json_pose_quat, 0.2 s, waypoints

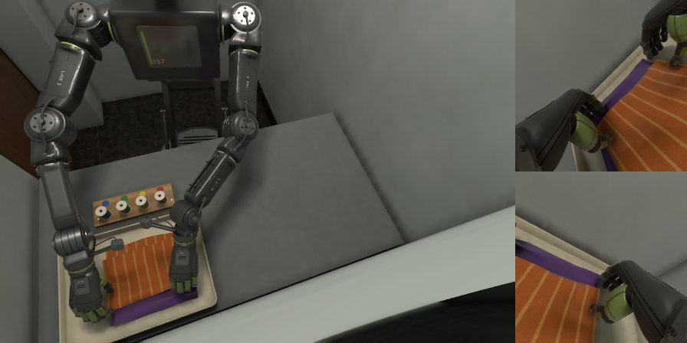R 749 -220 819, 17 8 -98, 98 4 17, 40, tips 15 19 125, 21 74 126, 4 74 126, -12 75 122, -27 77 109. L 702 -23 820, 15 -8 -99, -98 11 -15, 40, tips 15 -19 124, 21 -75 125, 4 -74 125, -13 -75 121, -28 -77 109. Base. Camera 808 120 1703, -44 13 -89, 12 99 9
{"right": {"position": [0.749, -0.220, 0.819], "rotation": [0.031, 0.688, 0.720, 0.088], "gripper": 0.040, "thumb": [0.015, 0.019, 0.125], "index": [0.021, 0.074, 0.126], "middle": [0.004, 0.074, 0.126], "ring": [-0.012, 0.075, 0.122], "little": [-0.027, 0.077, 0.109]}, "left": {"position": [0.702, -0.023, 0.820], "rotation": [0.028, -0.662, 0.745, -0.078], "gripper": 0.040, "thumb": [0.015, -0.019, 0.124], "index": [0.021, -0.075, 0.125], "middle": [0.004, -0.074, 0.125], "ring": [-0.013, -0.075, 0.121], "little": [-0.028, -0.077, 0.109]}, "base": [0.000, 0.000, 0.000]}

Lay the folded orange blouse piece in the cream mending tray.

{"right": {"position": [0.750, -0.220, 0.840], "rotation": [0.032, 0.688, 0.720, 0.088]}, "left": {"position": [0.703, -0.023, 0.841], "rotation": [0.027, -0.662, 0.745, -0.079], "index": [0.021, -0.074, 0.126], "little": [-0.028, -0.076, 0.110]}}
